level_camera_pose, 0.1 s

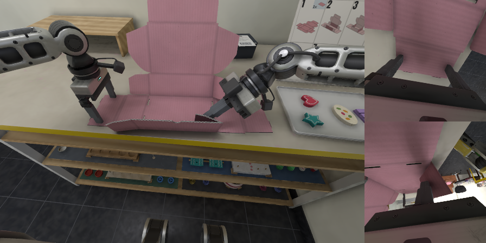R 73 308 278, -71 68 -15, 20 0 -98, 0. L -252 343 355, 0 100 0, -5 0 -100, 108. Base. Head 5 50. Camera 357, 0 76 64, 100 0 0
R518577320429568485520500402000 L437586339500600500495500400108 B500500500 E500500

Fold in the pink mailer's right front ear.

R516578317432571481527500404000 L437588338500600500494500400108 E501499
